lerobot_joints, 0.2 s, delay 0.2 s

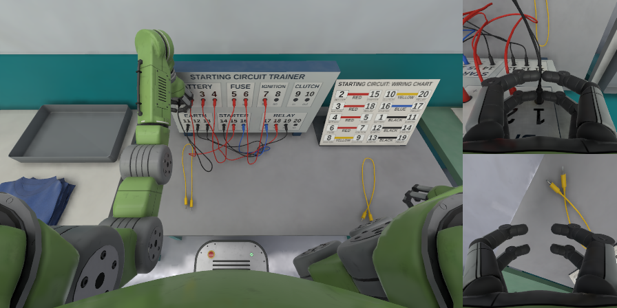R joints 68 -6 67 50 52 -136 -52, 255 -626 959, 4 -6 -100, 82 57 0, 32, tips 19 -24 131, 18 24 131, -18 24 131, -18 -24 131. L joints 0 17 61 41 118 150 28, 611 200 1059, 9 0 -100, 0 100 0, 1, tips 18 10 129, 18 -7 129, -18 -12 129, -18 11 130. Torso joints 769. Base. Head 0 60. Camera 100 -1 1599, 50 0 -87, 0 -100 0
{"right_j1.pos": 68.4, "right_j2.pos": -6.2, "right_j3.pos": 66.9, "right_j4.pos": 49.8, "right_j5.pos": 51.7, "right_j6.pos": -135.8, "right_j7.pos": -51.8, "right_grip.pos": 26, "right_thumb_x.pos": 18.8, "right_thumb_y.pos": -24.2, "right_thumb_z.pos": 130.8, "right_index_x.pos": 18.4, "right_index_y.pos": 24.3, "right_index_z.pos": 130.7, "right_middle_x.pos": -18.4, "right_middle_y.pos": 24.2, "right_middle_z.pos": 130.6, "right_ring_x.pos": -18.4, "right_ring_y.pos": -24.4, "right_ring_z.pos": 130.8, "left_j1.pos": 0.3, "left_j2.pos": 17.1, "left_j3.pos": 60.6, "left_j4.pos": 41.3, "left_j5.pos": 118.1, "left_j6.pos": 150.2, "left_j7.pos": 27.9, "left_grip.pos": 1, "left_thumb_x.pos": 18.3, "left_thumb_y.pos": 9.7, "left_thumb_z.pos": 128.9, "left_index_x.pos": 18.4, "left_index_y.pos": -7.0, "left_index_z.pos": 129.0, "left_middle_x.pos": -18.4, "left_middle_y.pos": -11.6, "left_middle_z.pos": 129.3, "left_ring_x.pos": -18.4, "left_ring_y.pos": 10.8, "left_ring_z.pos": 129.6, "t1.pos": 769.3, "forward.pos": 0.0, "left.pos": 0.0, "turn_left.pos": 0.0, "pan.pos": 0.1, "tilt.pos": 60.0}

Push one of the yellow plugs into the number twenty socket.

{"right_j1.pos": 65.7, "right_j2.pos": -11.9, "right_j3.pos": 71.1, "right_j4.pos": 47.5, "right_j5.pos": 44.6, "right_j6.pos": -128.8, "right_j7.pos": -19.9, "right_grip.pos": 26, "right_thumb_x.pos": 18.8, "right_thumb_y.pos": -24.1, "right_thumb_z.pos": 130.8, "right_index_x.pos": 18.4, "right_index_y.pos": 24.4, "right_index_z.pos": 130.7, "right_middle_x.pos": -18.4, "right_middle_y.pos": 24.3, "right_middle_z.pos": 130.5, "right_ring_x.pos": -18.4, "right_ring_y.pos": -24.3, "right_ring_z.pos": 130.7, "left_j1.pos": 0.5, "left_j2.pos": -3.4, "left_j3.pos": 82.6, "left_j4.pos": 46.7, "left_j5.pos": 111.0, "left_j6.pos": 158.3, "left_j7.pos": 20.1, "left_grip.pos": 14, "left_thumb_x.pos": 18.3, "left_thumb_y.pos": 17.3, "left_thumb_z.pos": 130.6, "left_index_x.pos": 18.4, "left_index_y.pos": -16.4, "left_index_z.pos": 130.3, "left_middle_x.pos": -18.4, "left_middle_y.pos": -16.5, "left_middle_z.pos": 130.8, "left_ring_x.pos": -18.4, "left_ring_y.pos": 16.2, "left_ring_z.pos": 131.0, "t1.pos": 769.3, "forward.pos": -0.2, "left.pos": 0.0, "turn_left.pos": 0.0, "pan.pos": 0.1, "tilt.pos": 60.0}
